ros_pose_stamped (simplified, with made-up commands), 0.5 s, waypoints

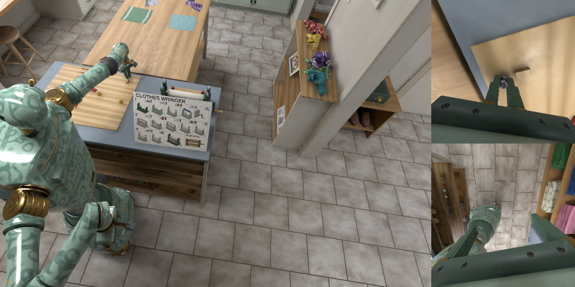R 341 -331 273, 0 0 -100, 0 -100 0, 110. L 260 767 28, -1 0 -100, -69 -73 0, 15. Base. Camera 599 -567 1219, 14 53 -84, 99 -12 9
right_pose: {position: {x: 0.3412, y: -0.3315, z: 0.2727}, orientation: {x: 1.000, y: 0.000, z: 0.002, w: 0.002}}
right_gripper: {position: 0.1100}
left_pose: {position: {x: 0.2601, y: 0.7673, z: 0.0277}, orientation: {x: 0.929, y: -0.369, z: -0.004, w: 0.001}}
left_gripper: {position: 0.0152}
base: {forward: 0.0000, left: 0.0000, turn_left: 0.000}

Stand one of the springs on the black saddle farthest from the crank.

right_pose: {position: {x: 0.3413, y: -0.3315, z: 0.2727}, orientation: {x: 1.000, y: 0.000, z: 0.002, w: 0.002}}
left_pose: {position: {x: 0.2833, y: 0.7430, z: 0.0841}, orientation: {x: 0.967, y: -0.254, z: -0.004, w: 0.000}}
left_gripper: {position: 0.0004}
